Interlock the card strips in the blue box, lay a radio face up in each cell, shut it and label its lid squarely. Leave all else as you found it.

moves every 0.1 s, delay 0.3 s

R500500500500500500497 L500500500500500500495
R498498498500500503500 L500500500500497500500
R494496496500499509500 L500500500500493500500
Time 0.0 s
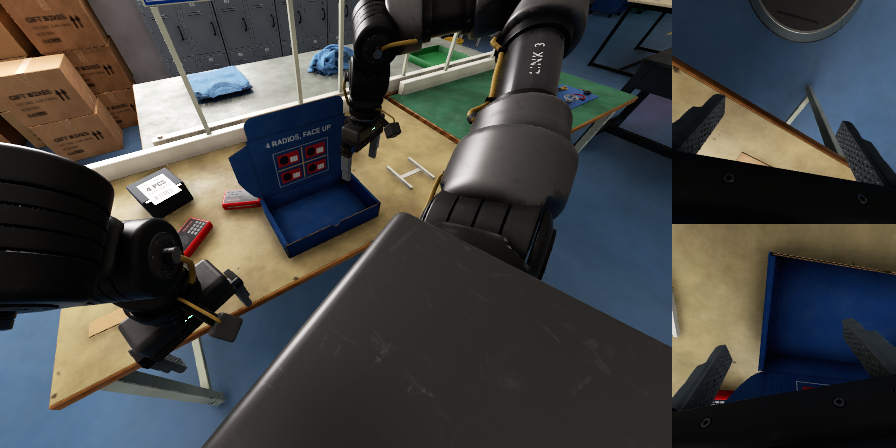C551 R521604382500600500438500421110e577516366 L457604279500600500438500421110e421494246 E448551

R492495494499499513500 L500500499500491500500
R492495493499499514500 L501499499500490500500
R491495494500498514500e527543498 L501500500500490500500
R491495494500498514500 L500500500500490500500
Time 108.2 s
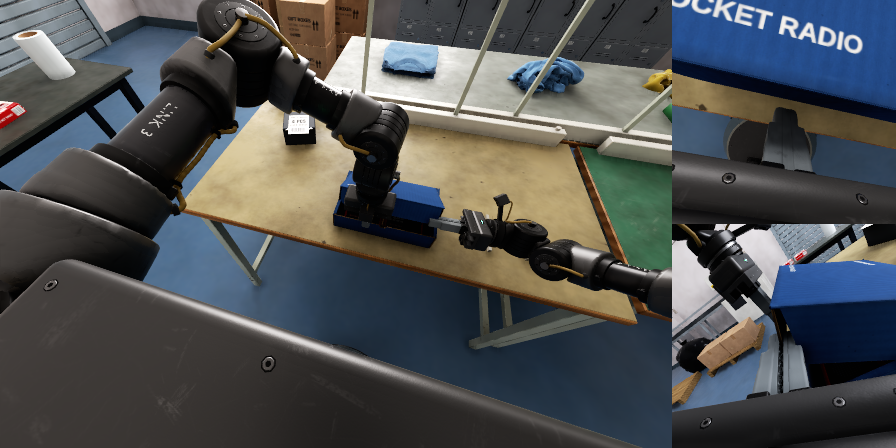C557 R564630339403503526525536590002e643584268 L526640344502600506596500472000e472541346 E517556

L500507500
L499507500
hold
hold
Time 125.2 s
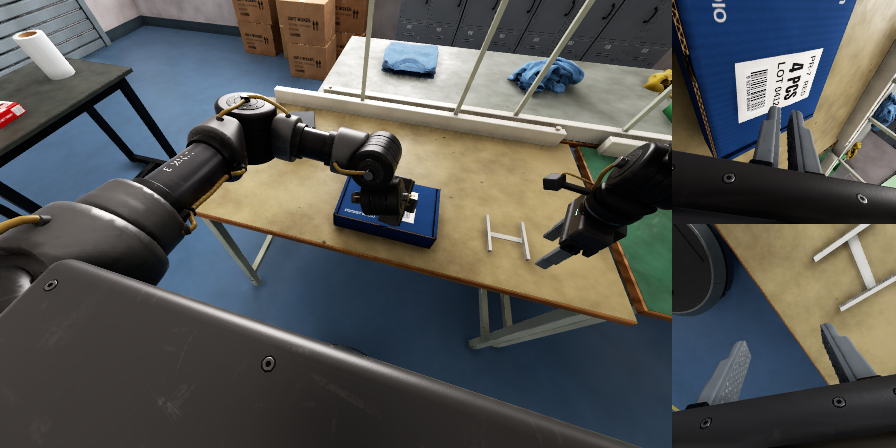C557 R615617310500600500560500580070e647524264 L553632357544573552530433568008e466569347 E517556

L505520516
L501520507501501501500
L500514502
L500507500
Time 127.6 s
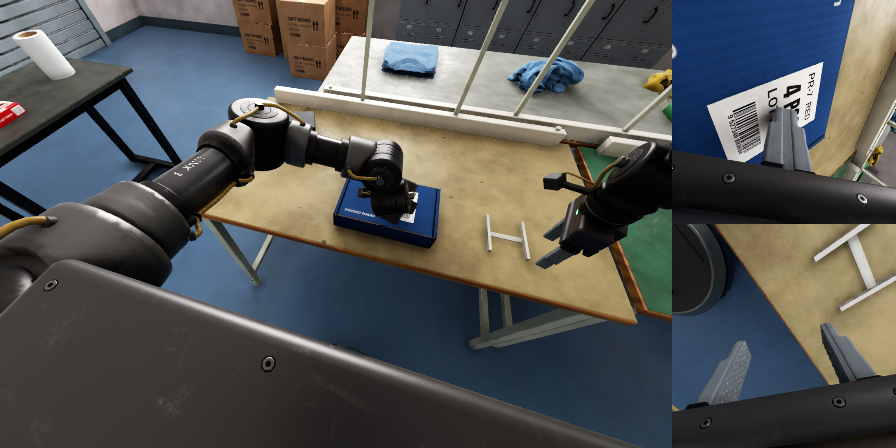C556 R615617311500600500560500580070e647524265 L555641363539574555542433561000e470571346 E517556

L494498482
L495504484
L499508493
L500507500
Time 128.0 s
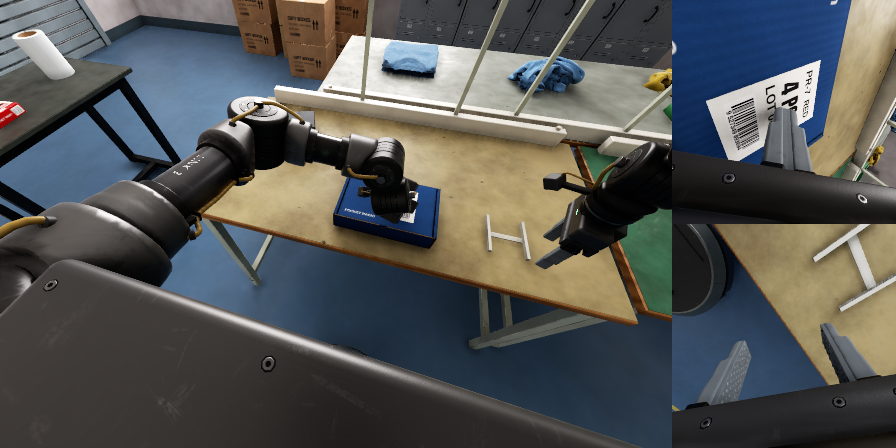C557 R615617310500600499560501580070e647524264 L554640360538575554543433561000e470571345 E517556

L500503501
L500499501
L499495499
L497494490
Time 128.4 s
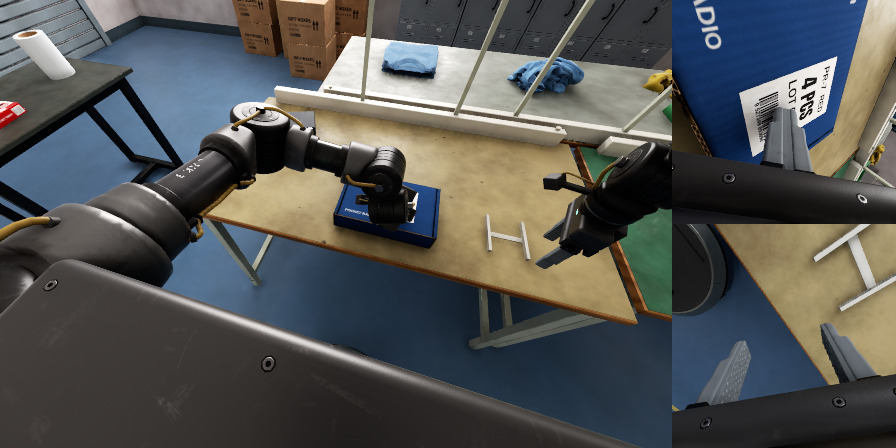C556 R615617311500600500560500580070e647524265 L553642358539574555542433561000e471573345 E517556

L495497482
L496504485
L498509493
L500508499
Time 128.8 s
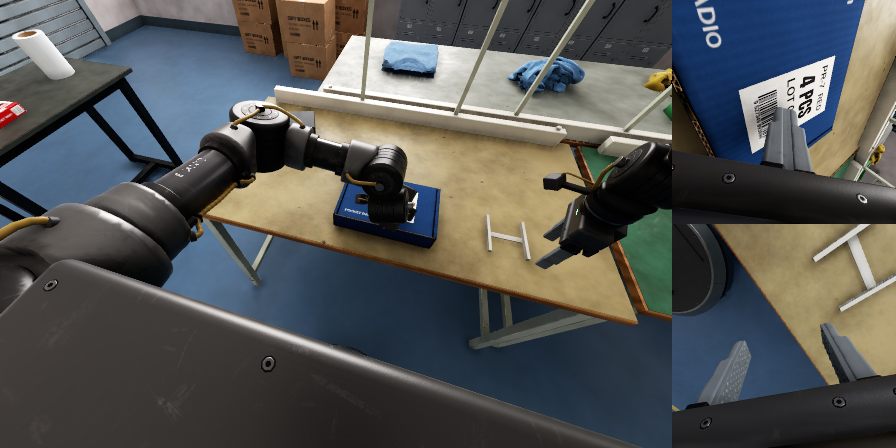C557 R615617310500600499560501580070e647524264 L552640355538575554543433561000e471572345 E517556

L500503500e501498500
L500499500
L500491501499500500510
L499471501500500500508e506473503
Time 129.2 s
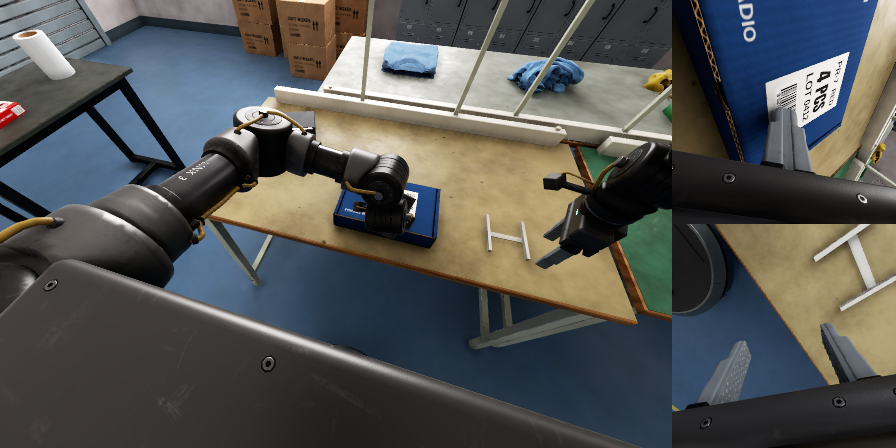C556 R615617311500600500560500580070e647524264 L551642352539574555542433561000e472574345 E517556

L497451501500500500540e510443505
L494441502500500500538e509420504
L488440506500499501540e500414499
L483444516500499501540e482432500
